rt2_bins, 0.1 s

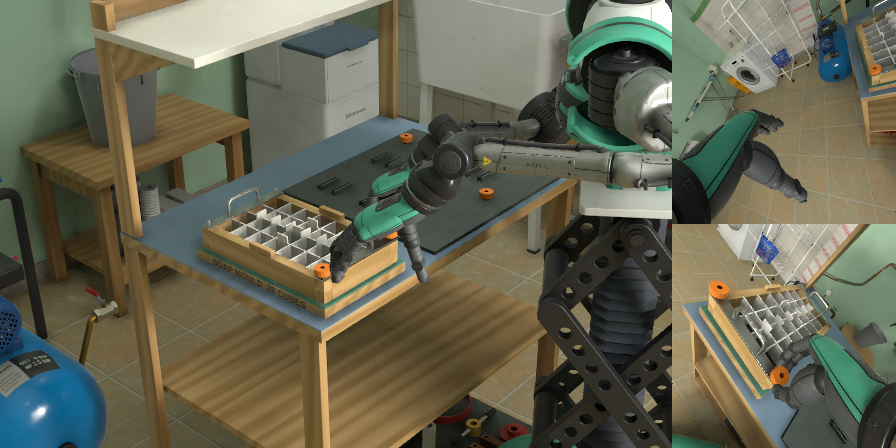R 406 -2 894, 0 1 -100, 100 -9 0, 23, tips 14 27 124, 24 66 125, 6 65 125, -9 40 59, -21 40 53. L 335 449 1069, 0 0 -100, -100 0 0, 96, tips 15 12 123, 21 -106 124, 4 -106 125, -13 -107 122, -28 -104 102. Base. Camera 88 1728 1833, 21 -86 -47, -97 -22 -3

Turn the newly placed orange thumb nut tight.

0 127 129 128 129 127 109 195 127 126 128 128 130 128 128 129 129 128 128 128 128 128 128 128 128 128 128 128 128 0 128 128 128 128 128 128 128 128 128 128 128 128 128 128 128 128 128 128
